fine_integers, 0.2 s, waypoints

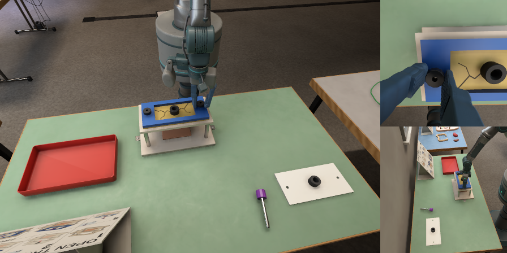R 513 -5 159, 1 0 -100, -19 -98 0, 28. Base. Camera 1069 -74 695, -64 5 -77, 7 100 1
51344,-479,15899,31253,-3014,93,2794,0,0,0

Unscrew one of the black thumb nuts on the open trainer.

51056,-590,15878,30929,-5830,82,3808,52,66,0
